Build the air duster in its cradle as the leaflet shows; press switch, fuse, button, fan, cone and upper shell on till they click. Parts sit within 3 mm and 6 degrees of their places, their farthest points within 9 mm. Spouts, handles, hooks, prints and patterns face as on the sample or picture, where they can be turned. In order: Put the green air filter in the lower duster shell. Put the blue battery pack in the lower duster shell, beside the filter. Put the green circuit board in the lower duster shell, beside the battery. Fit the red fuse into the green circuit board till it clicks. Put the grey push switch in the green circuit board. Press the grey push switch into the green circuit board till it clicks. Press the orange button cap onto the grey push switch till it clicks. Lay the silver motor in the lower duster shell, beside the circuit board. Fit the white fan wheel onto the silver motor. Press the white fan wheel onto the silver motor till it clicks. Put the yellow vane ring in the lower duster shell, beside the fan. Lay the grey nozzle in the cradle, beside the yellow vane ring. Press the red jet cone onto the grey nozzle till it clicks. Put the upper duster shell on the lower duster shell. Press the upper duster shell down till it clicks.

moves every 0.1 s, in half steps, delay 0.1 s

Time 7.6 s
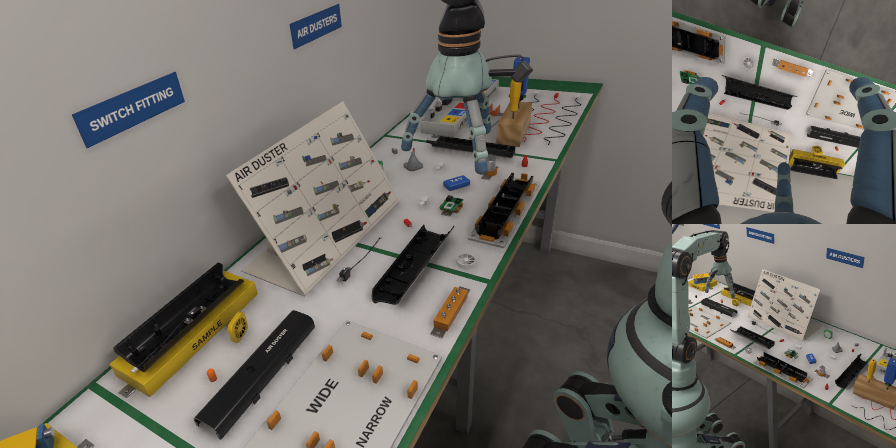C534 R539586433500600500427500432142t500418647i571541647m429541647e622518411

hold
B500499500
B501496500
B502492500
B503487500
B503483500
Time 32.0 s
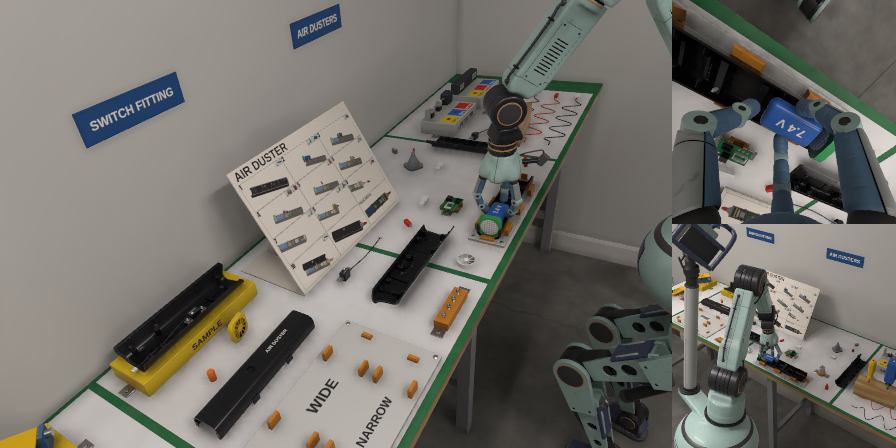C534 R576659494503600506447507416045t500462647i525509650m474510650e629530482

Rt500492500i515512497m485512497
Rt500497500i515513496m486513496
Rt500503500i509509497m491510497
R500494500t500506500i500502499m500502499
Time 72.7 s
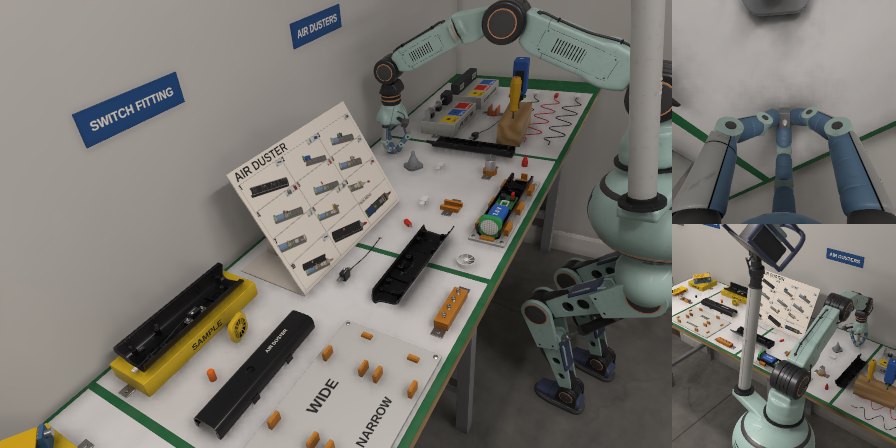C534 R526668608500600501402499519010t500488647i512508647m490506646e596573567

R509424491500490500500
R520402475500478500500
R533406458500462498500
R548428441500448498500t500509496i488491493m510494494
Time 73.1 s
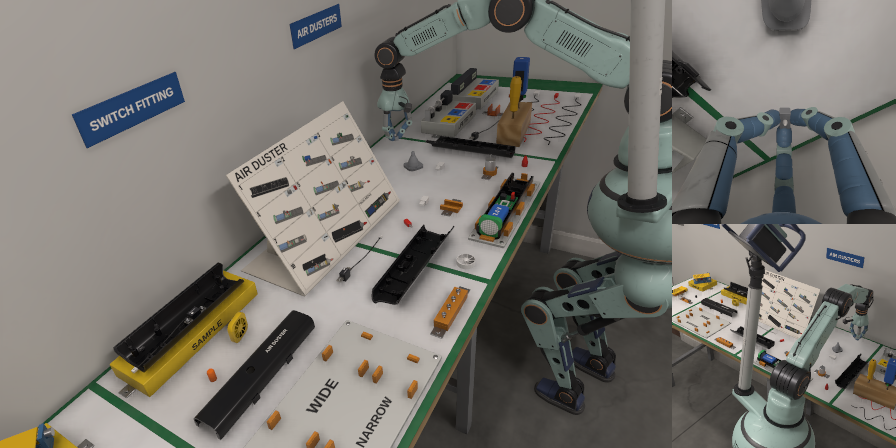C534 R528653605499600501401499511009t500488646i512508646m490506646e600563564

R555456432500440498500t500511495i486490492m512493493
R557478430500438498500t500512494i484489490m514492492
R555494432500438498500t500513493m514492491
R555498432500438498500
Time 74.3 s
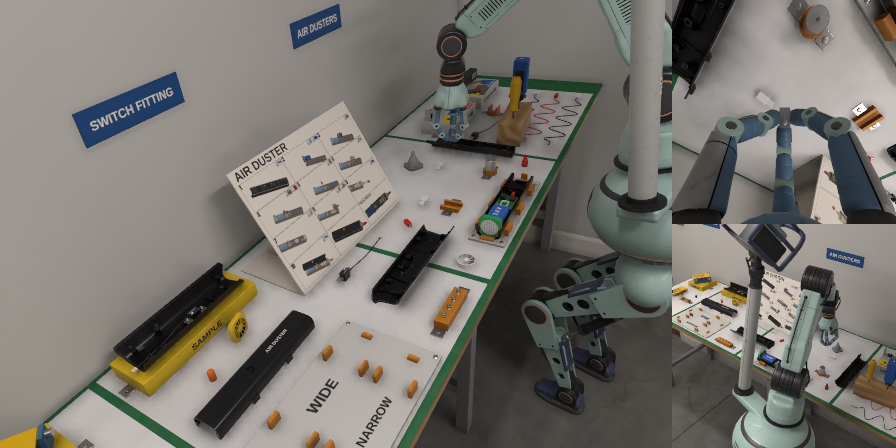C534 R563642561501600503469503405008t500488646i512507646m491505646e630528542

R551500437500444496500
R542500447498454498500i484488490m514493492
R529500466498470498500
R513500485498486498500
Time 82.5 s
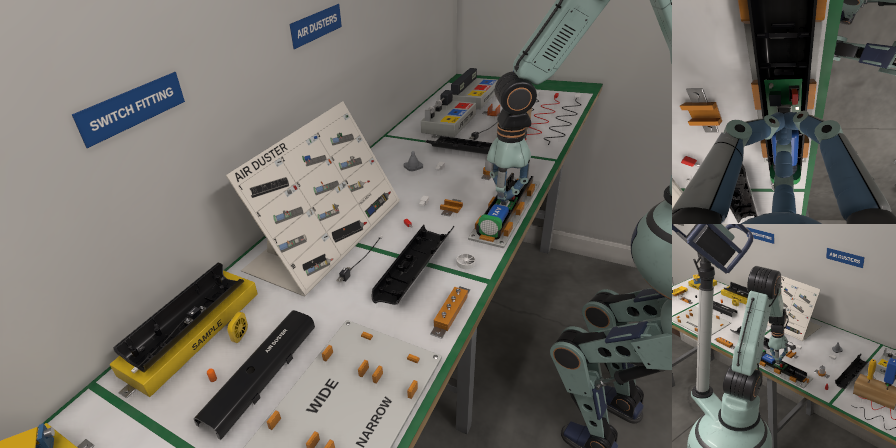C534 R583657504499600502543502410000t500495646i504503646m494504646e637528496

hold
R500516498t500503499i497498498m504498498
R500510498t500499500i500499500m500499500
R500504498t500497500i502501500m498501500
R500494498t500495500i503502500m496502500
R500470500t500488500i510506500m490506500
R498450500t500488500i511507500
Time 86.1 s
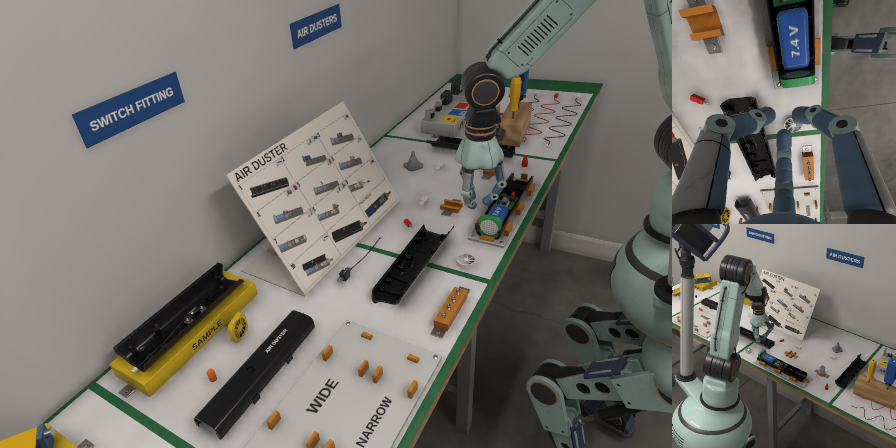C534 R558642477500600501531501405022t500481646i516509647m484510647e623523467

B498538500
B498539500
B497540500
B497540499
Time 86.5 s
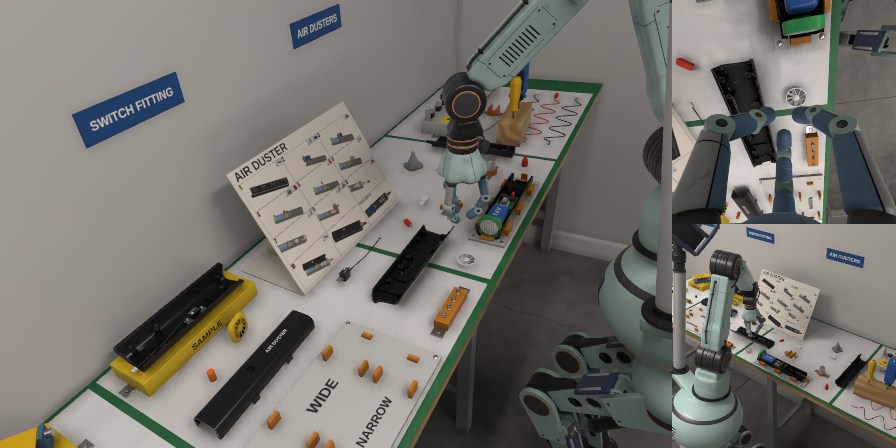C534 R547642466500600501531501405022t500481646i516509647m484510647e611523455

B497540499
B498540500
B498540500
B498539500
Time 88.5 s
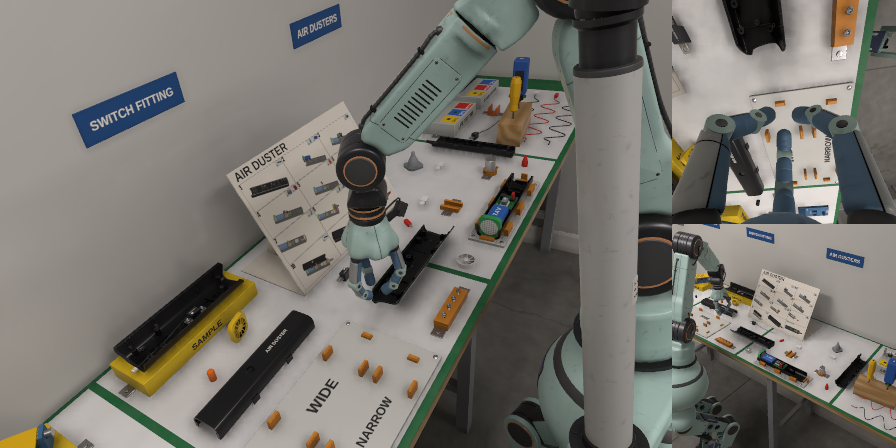C534 R499642415500600501531501405022t500481646i516509647m484510647e564523405

B499509500
B500506500
hold
hold
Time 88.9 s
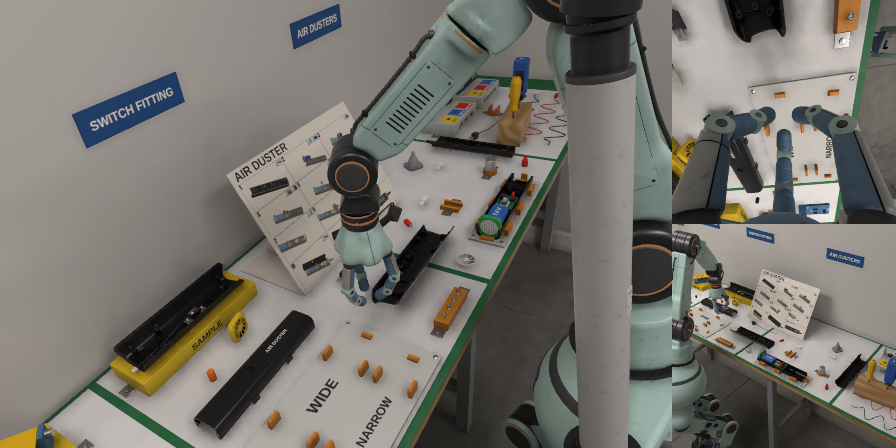C534 R496642412500600501531501405022t500481646i516509647m484510647e561523402

hold
hold
hold
hold
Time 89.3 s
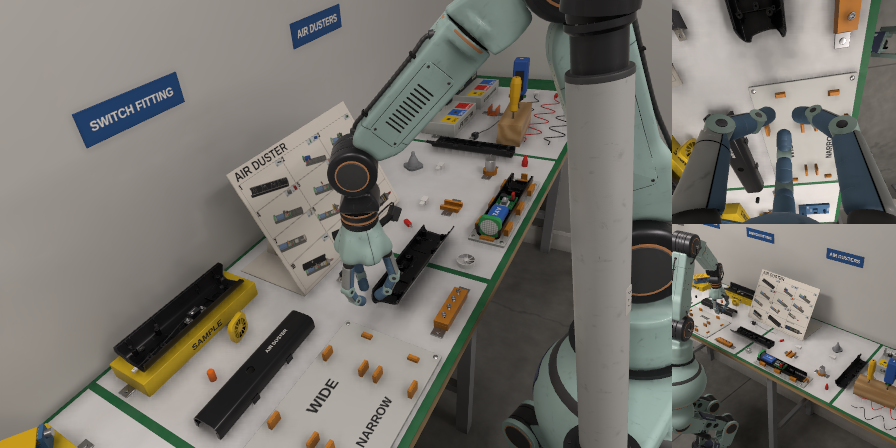C534 R496642412500600501531501405022t500481646i516509647m484510647e561523402

R472500494500514500500
R443500488500532500500
R415500484500546500500
R399500481500554502500
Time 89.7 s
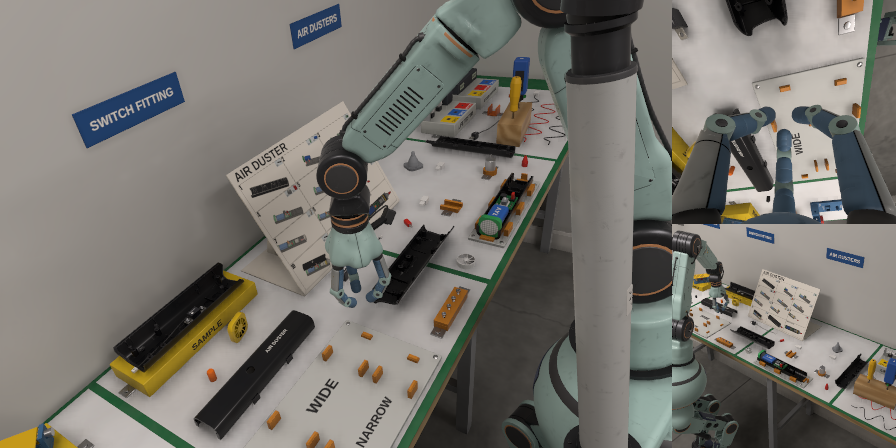C534 R490642411500600501520501402022t500481646i516509647m484510647e556525402

R393500478500558502500
R393500478500558502500
R391500478500560502500
R393500478500560502500
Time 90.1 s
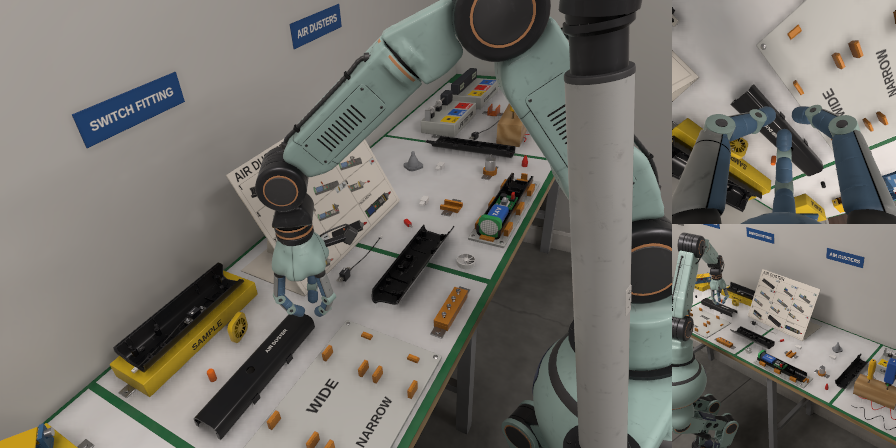C534 R468642407500600501479501402022t500481646i516509647m484510647e540533401

R393500476500558502500
R393502478500558502500
R393506478500560504500
R393514478500560504500
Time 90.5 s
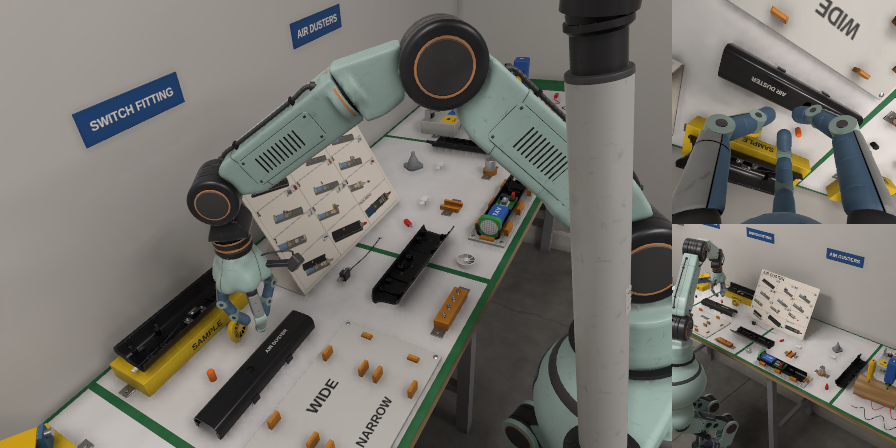C534 R445642402501600501439501421022t500481646i516509647m484510647e524545399

R407542481500550502500
R425570487500540502500
R454580493500524502500
R480570497500510504500
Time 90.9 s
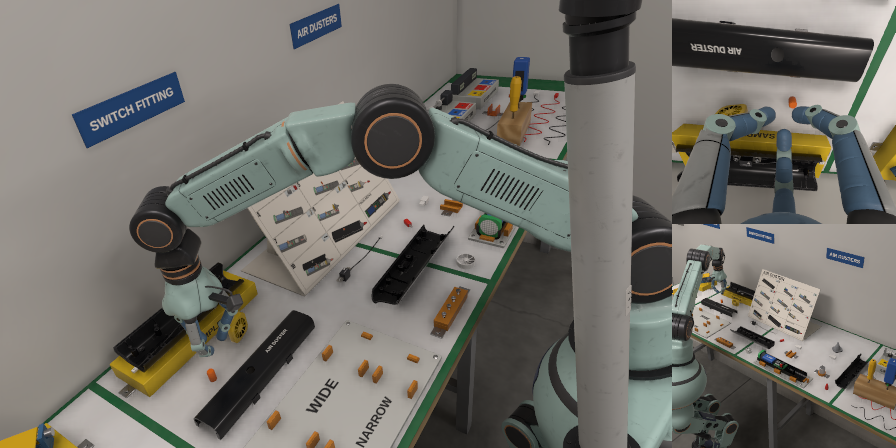C534 R425651398501600501414501449022t500481646i516509647m484510647e508565395

R496538500
R500512500500500502500
hold
hold
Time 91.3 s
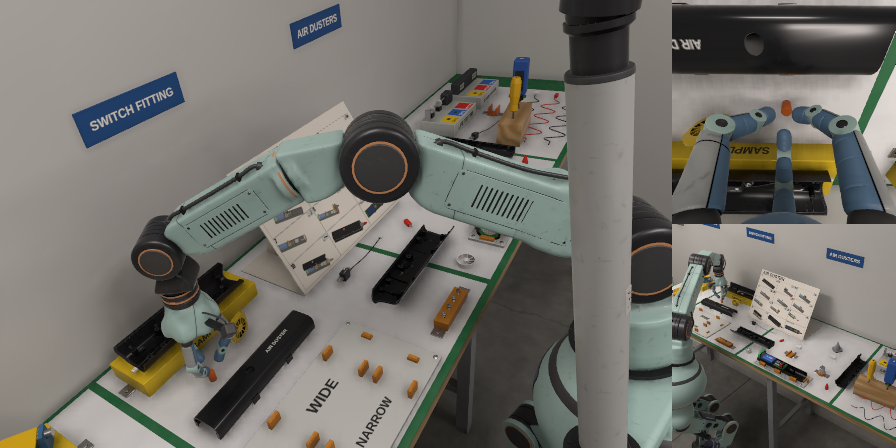C534 R422660398499600500411500454022t500481646i516509647m484510647e505570395

R500508498
R500518494
R500526494
R500526498
R500520500
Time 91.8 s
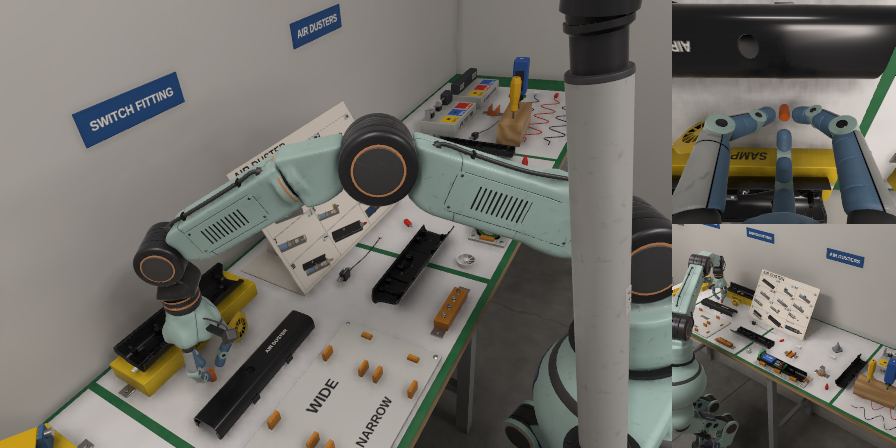C534 R422663397499600500412500453022t500481646i516509647m484510647e504572395

R500514500
hold
hold
hold
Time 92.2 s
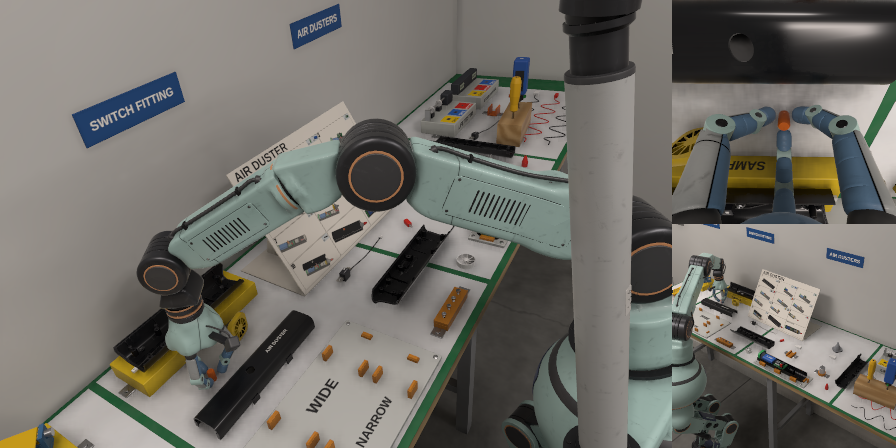C534 R422667397499600500412500453022t500481646i516509647m484510647e504573395

Rt500504501i495497500m505497500
hold
Rt500504500
Rt500506500i495497500m505497500
Rt500506500i495497500m505497500
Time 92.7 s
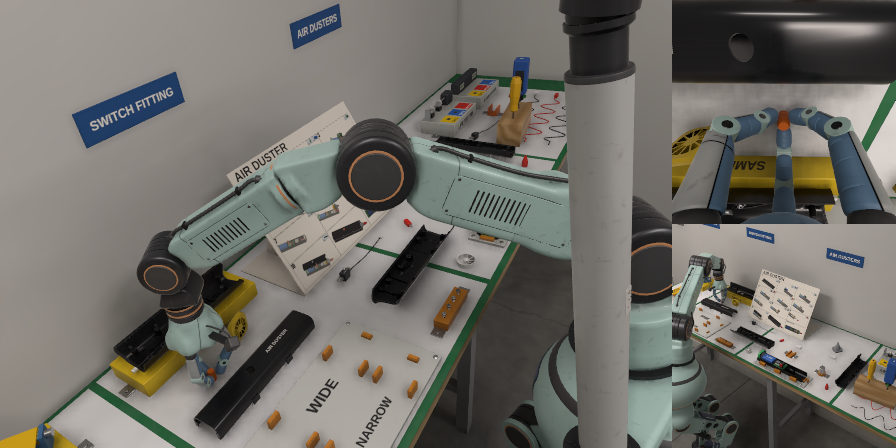C534 R422667397499600500412499453013t500484647i512507647m488507647e504573395

Rt500501499i498499499m502499499
Rt500508494i488493492m512493492
Rt500516489i479488484m521488484
Rt500521488i474485480m526485480
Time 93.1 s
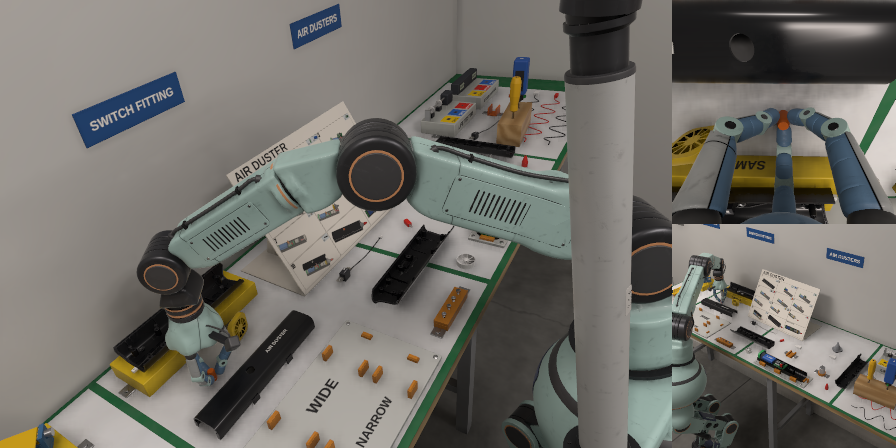C534 R422666397499600500412499453011t500486647i511506648m489507648e504573395

Ri475486481m525486481
R500484500
R502452502
R513420511
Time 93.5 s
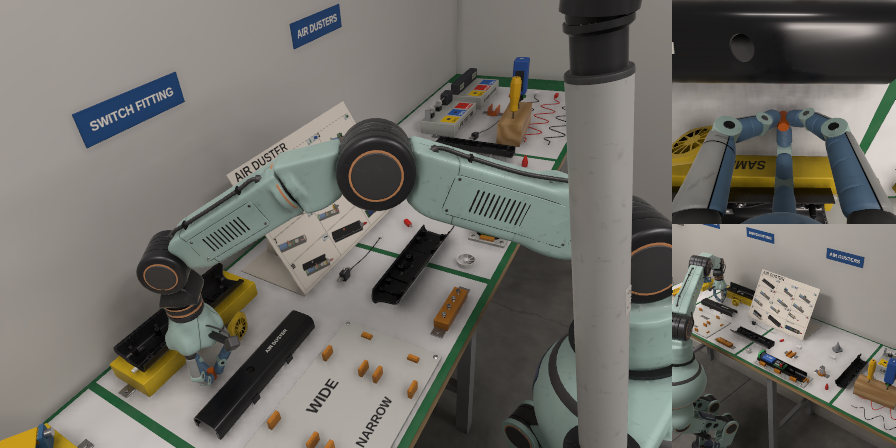C534 R422666397499600500412500453007t500487646i510506646m490506646e504573395

R530400524
R555408544
R576436564
R589464577
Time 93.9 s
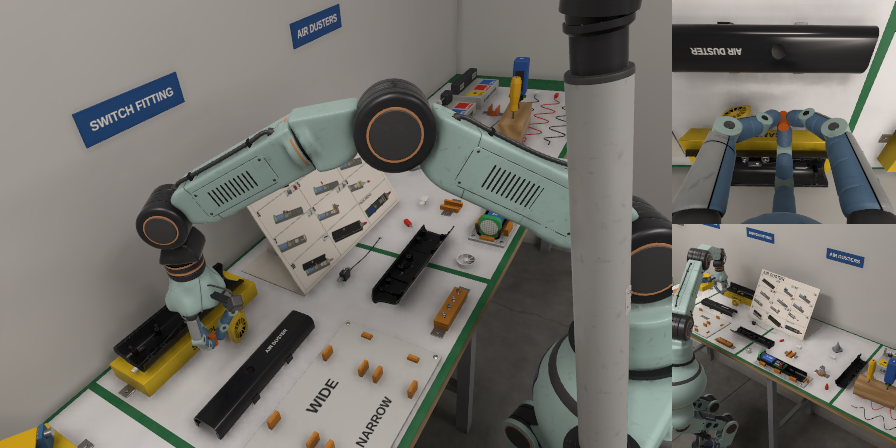C534 R427649400499600500412499453007t500487646i510506646m490506646e512558398

R596484581
R602496582
R600500581
R600500581
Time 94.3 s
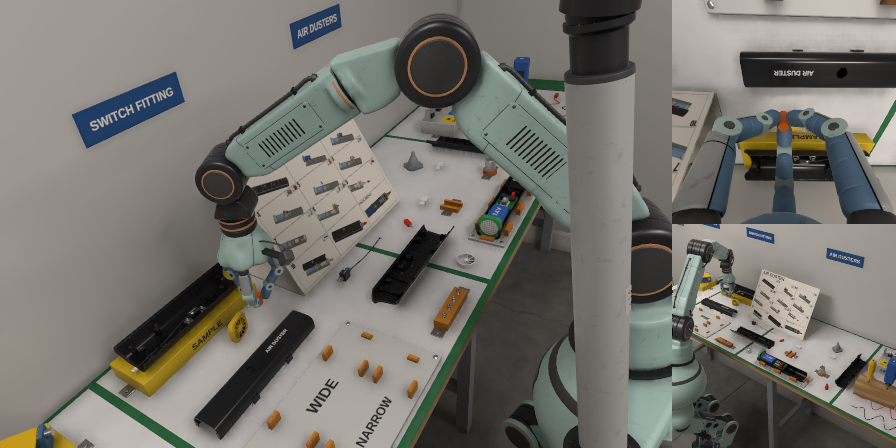C534 R446642416498600500412499453007t500487646i510506646m490506646e528543406

R598500581
R591500575
R574500561
R547500540
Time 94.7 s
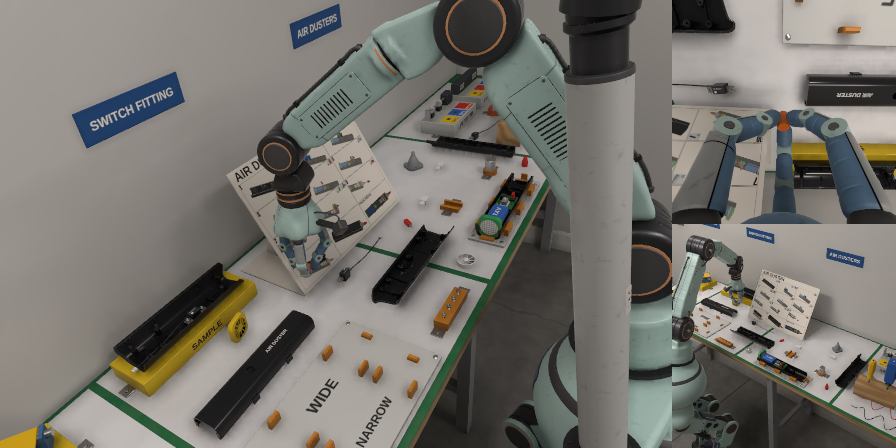C534 R470642436498600500412499453007t500487646i510506646m490506646e541535411

R521502518
hold
R500500500500500498500
hold
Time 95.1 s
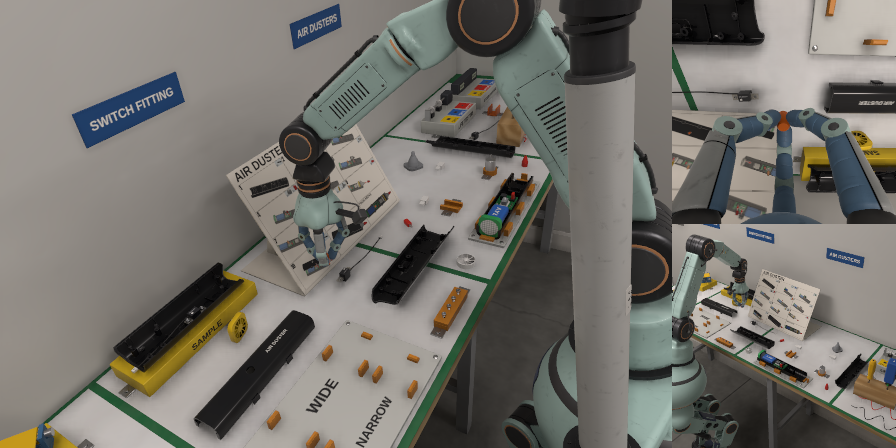C534 R477642441499600500412499453007t500487646i510506646m490506646e545533412

Rt500519489m524485481
B499499500
B498495500
B496489500
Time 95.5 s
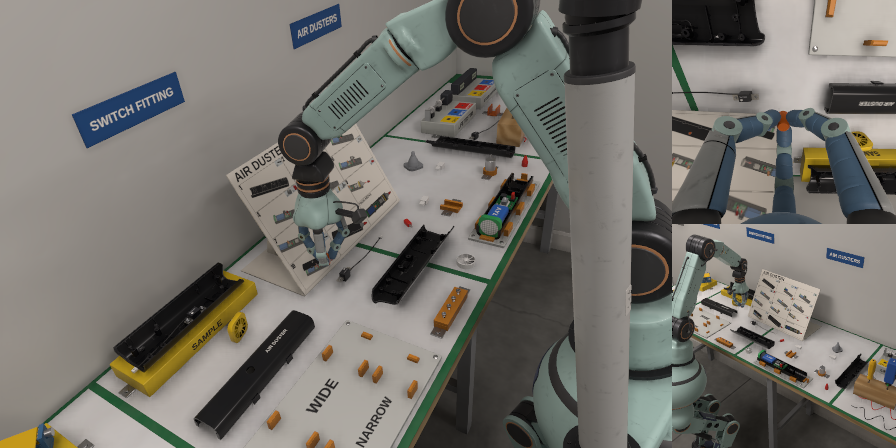C534 R477642441500600500412500453007t500487646i510506646m490506646e545533412

B493483500
B490478500
B489474500
B487471500
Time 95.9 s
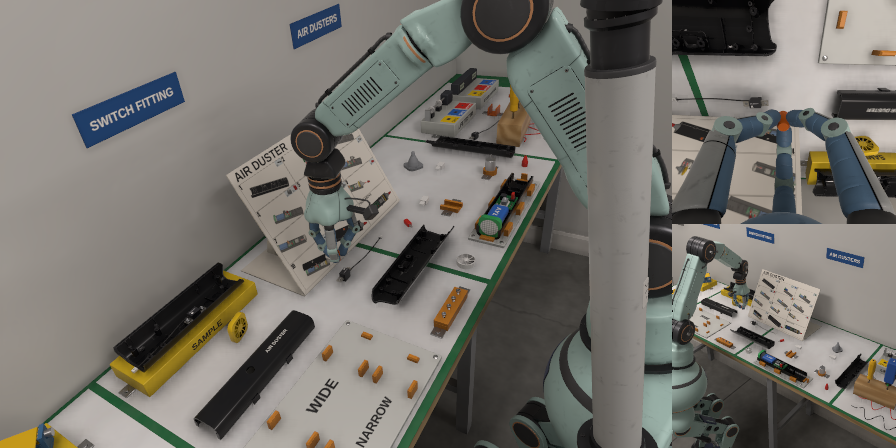C534 R484642443500600500412500453007t500487646i510506646m490506646e551533415

R500500500 B486468500
B485465500
B485464500
B484464499
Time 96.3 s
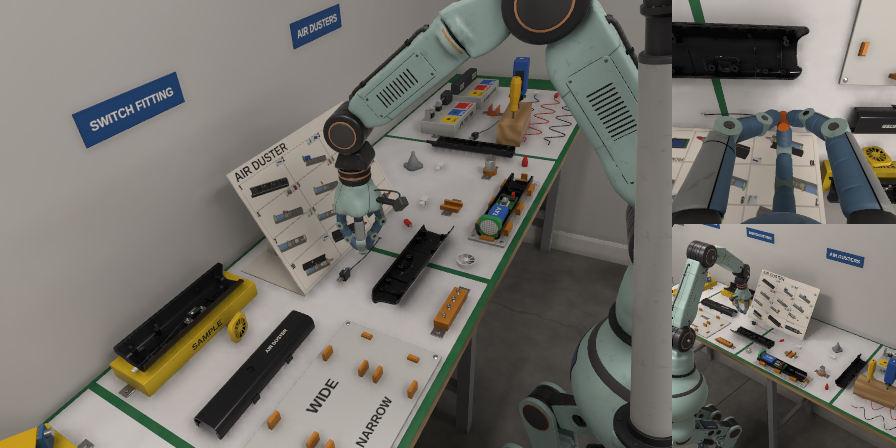C534 R498642448500600500412500453007t500487646i510506646m490506646e565533420

B484465499
B485466500
B486468500
B488471500
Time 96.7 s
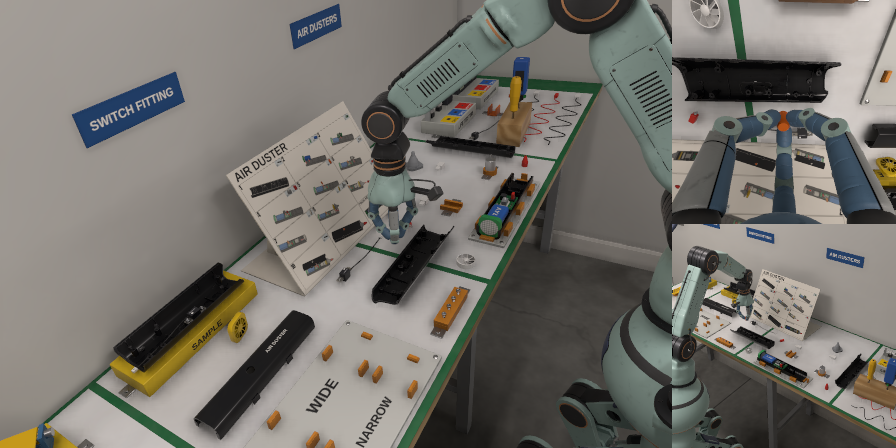C534 R512642453500600500412500453007t500487646i510506646m490506646e581533425

B489475500
B491479500
B493483500
B495489500
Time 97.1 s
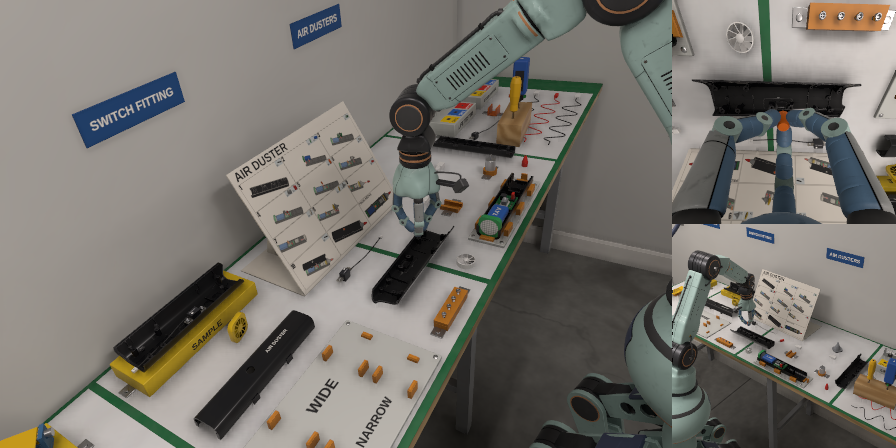C534 R524642458499600500412500453007t500487646i510506646m490506646e593533430

B498495500
hold
hold
hold
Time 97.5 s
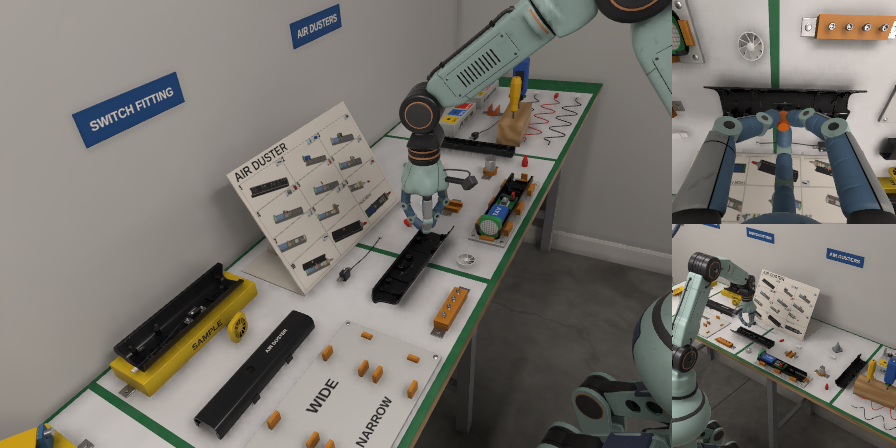C534 R528642459499600500412500453007t500487646i510506646m490506646e596533431

hold
hold
hold
R523500518
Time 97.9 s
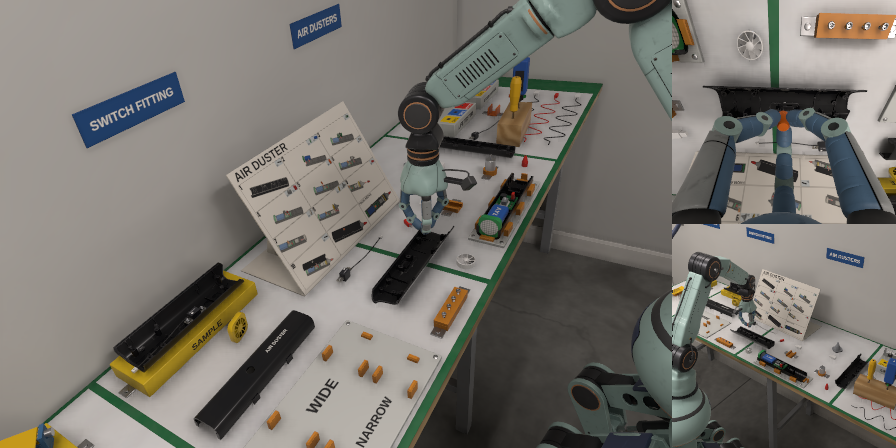C534 R528642459499600500412500453007t500487646i510506646m490506646e596533431

R547500538
R570500557
R581500568
R587500572
